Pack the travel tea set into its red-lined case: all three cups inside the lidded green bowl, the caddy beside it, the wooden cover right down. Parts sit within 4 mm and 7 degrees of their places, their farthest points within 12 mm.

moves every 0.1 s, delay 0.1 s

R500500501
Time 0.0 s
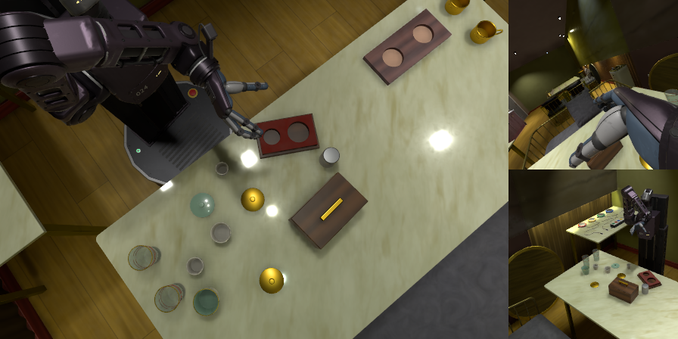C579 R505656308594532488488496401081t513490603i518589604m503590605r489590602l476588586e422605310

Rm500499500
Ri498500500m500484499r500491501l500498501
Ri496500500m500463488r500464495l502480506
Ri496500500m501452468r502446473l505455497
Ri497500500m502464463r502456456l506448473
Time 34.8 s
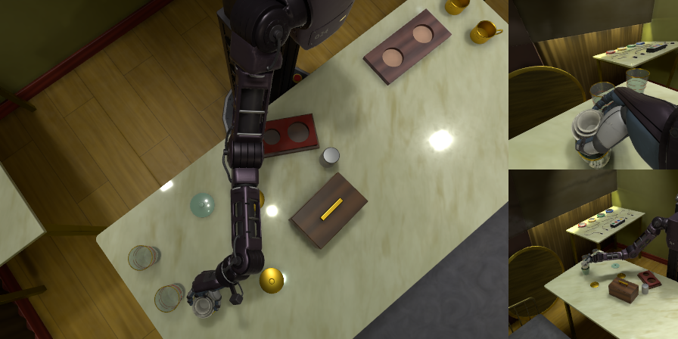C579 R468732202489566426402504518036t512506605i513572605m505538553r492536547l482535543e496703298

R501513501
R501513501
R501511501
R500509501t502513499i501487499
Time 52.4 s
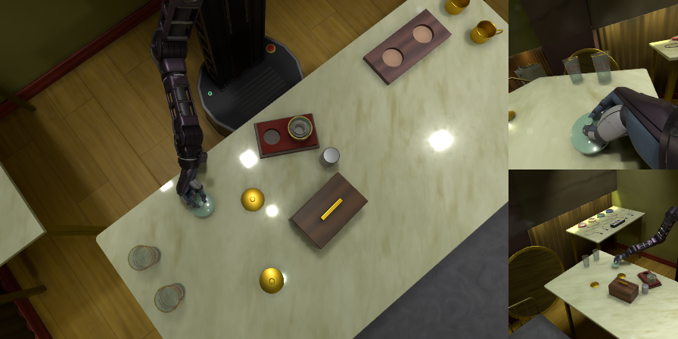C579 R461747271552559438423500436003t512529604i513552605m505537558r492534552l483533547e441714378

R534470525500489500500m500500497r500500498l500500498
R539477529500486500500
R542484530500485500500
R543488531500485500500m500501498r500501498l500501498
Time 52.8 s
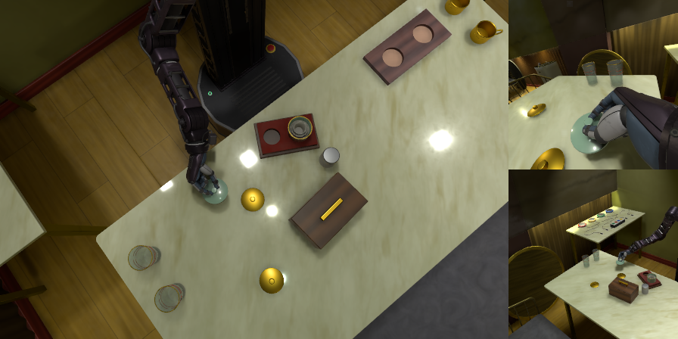C579 R474735280560560447434500425003t513529604i513551605m506537555r492534550l482533545e434710382

R544491532500485500500e493496506
R544493532500484500500
R543495531500484500500
R544497531500485500500r499501499l500501499
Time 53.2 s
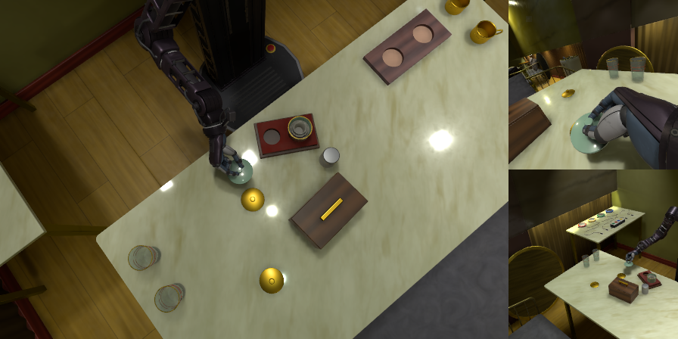C579 R492731294570560461451500413003t513529604i513551605m506538553r492534548l482534543e432709385

R544497532500485500500
R544497531500485500500e502502495
R545498532500484500500e503502492
R544499531500484500500e507504492
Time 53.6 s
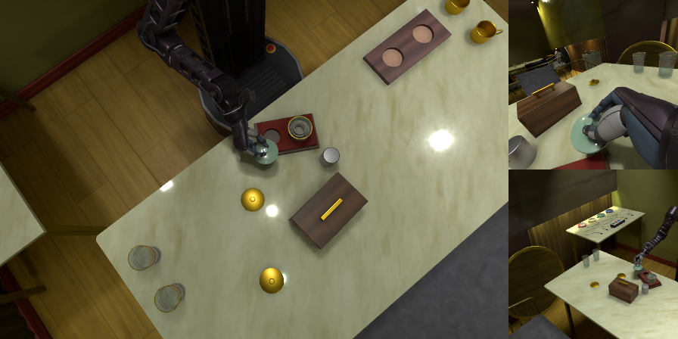C579 R512729309577560478473500404003t513529604i513551605m506538553r491535547l482535542e434711385

R542499530500485500500e510505493
R539501527500487500500e511506492
R531503522500489500500
R522504515500492500500
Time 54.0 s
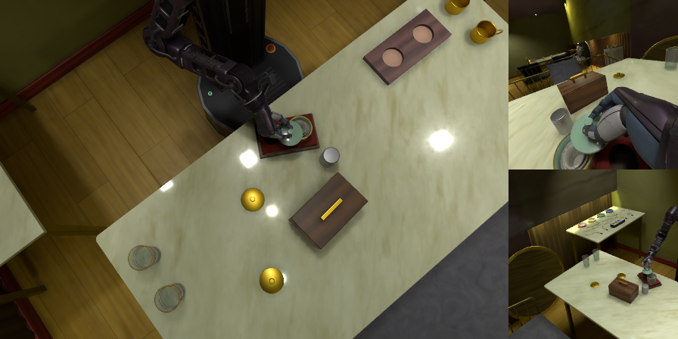C579 R528729321580560492491499400003t513529604i513551605m506538553r491535547l482535542e438713383

R513504509500495499500
R507504505
hold
hold
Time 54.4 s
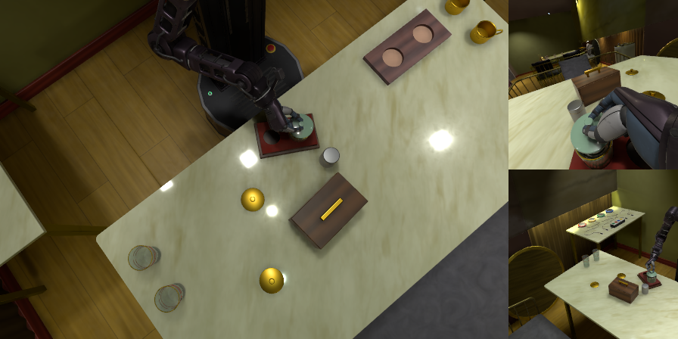C579 R534731325580559499499499400003t513529604i513551605m506538553r491535547l482535542e440714382

hold
R501506501
R501511501
R501512501
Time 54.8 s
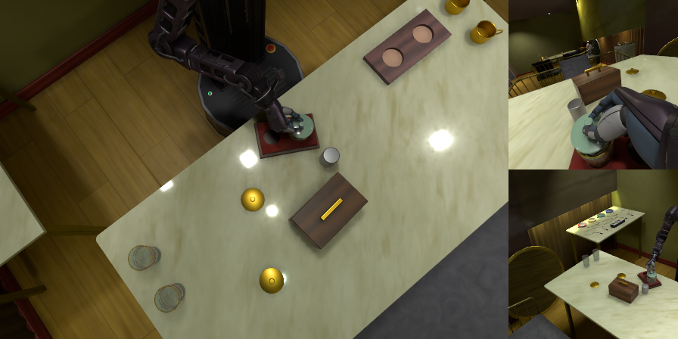C579 R534733326580559499499500400003t513529604i513551605m506538553r491535547l482535542e441714383

R501509501t502511497i502489497r500501500
R501506501t501504499i501496499
R501504500t500499500i500501500r500499500
Rt500497500i500503500r500499500
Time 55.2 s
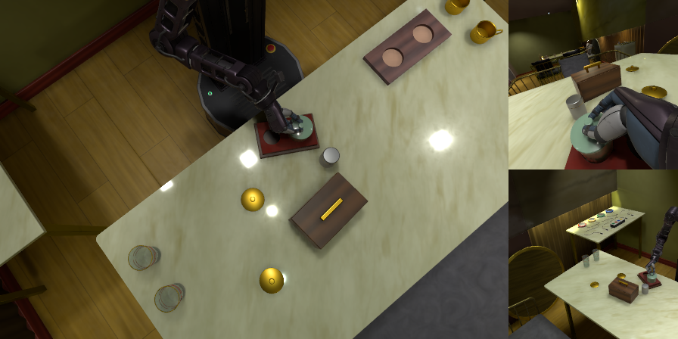C579 R534736326580559499499499400004t513528605i513552605m506538553r491536547l482535542e441714384

Rt499495500i499505500
Rt499489500i499510500m500500502r500499503l500498502
Rt500491500i500507500m500500505l500498504
Rt500492500i500504500r500499506
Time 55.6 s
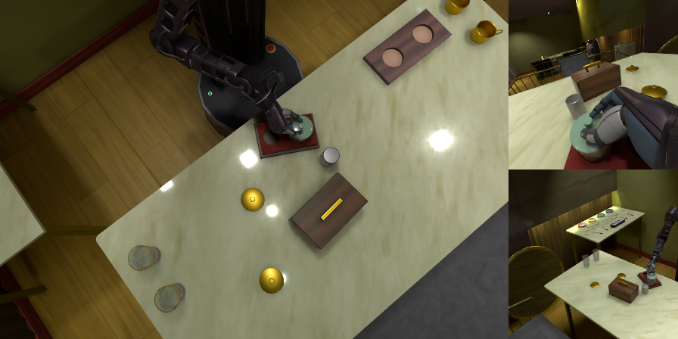C579 R534736326580559499499499400015t512521605i512560606m506537554r491534548l482534543e441714384

Rt500498500m500500505l501499505
R501499500m500500504
R501490499t500501500m500499504r500500502l501500503
R502479497500499501500r500500502
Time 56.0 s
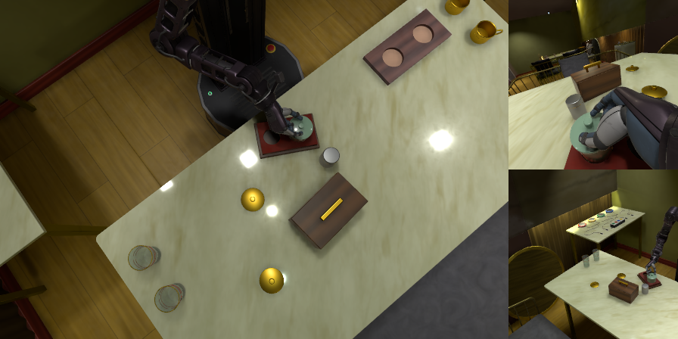C579 R534735326581559499499499400020t513517605i513562606m506537561r492534554l482533549e441714384

R509477483500496501500l500500501
R518482466500492500500e505492442
R524492456501490500500e509487434
R524501455501491501500e513485441
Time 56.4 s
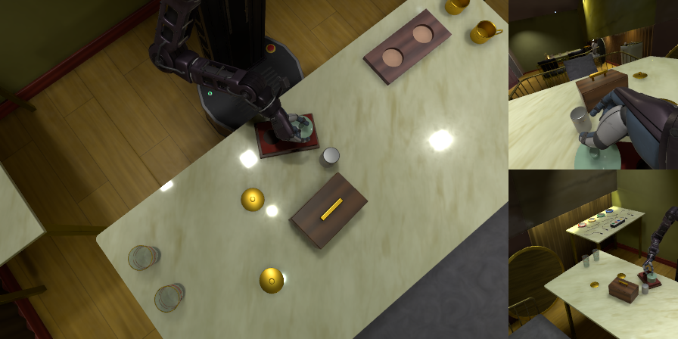C579 R539728317580560505506500400019t513517605i513562606m506536562r492533555l482533550e442713371

R521506465500493500500
R517509477499495500500
R512509489500497500500
R507506496
